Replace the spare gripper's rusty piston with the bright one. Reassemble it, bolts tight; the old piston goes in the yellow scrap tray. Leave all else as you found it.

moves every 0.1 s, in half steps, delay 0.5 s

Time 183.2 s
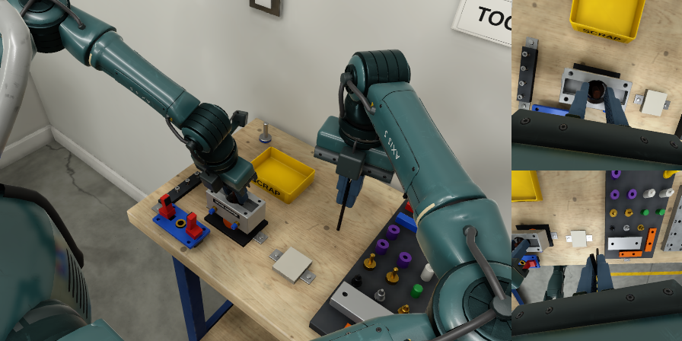C544 R535630362500600499588500453004e545584288 L494661394520595523576500435026e420579409

hold
hold
hold
hold
hold
L500492500
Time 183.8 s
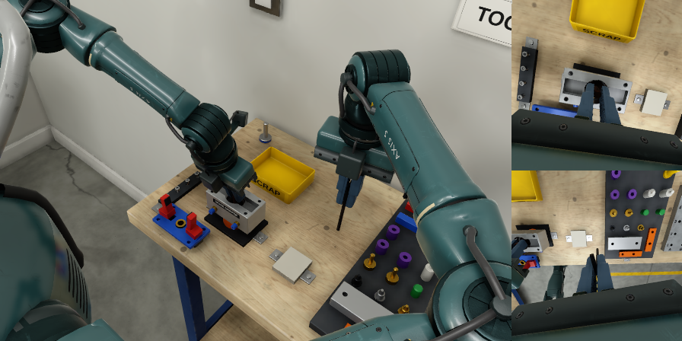C544 R535630362500600499588500453004e545584288 L494661394520595523576500435011e419579409

L500482500
L500474500
L500468500
L500462500
L500462500e492476494
L502466502
L506472508
L523480529
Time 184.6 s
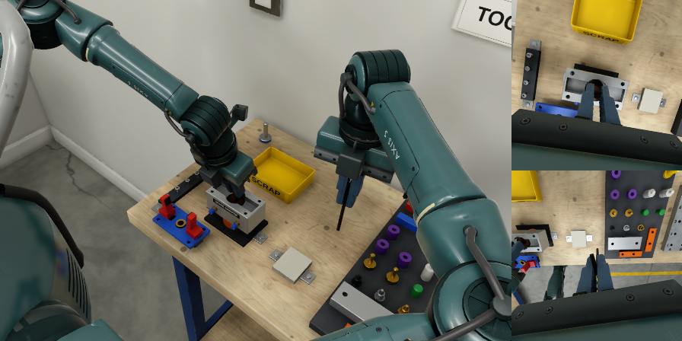C544 R535630362500600499588500453004e545584288 L494658394520595523576500435010e419577409

L540492552
L550502568
L555508574
L557518576
L553530572
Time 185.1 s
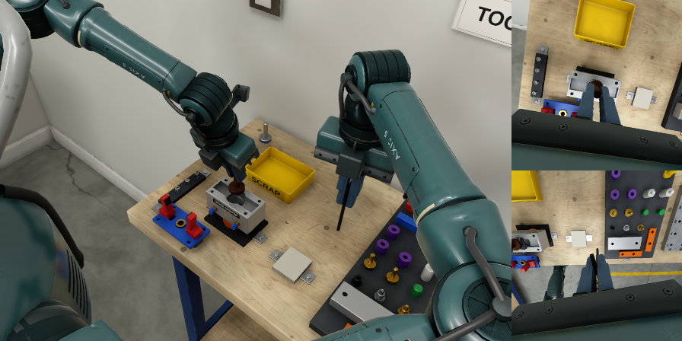C544 R535630362500600499588500453004e545584288 L495648396520595523576500435010e417572408

L548540562
L540542552
L527534535
L515524521
L506512510
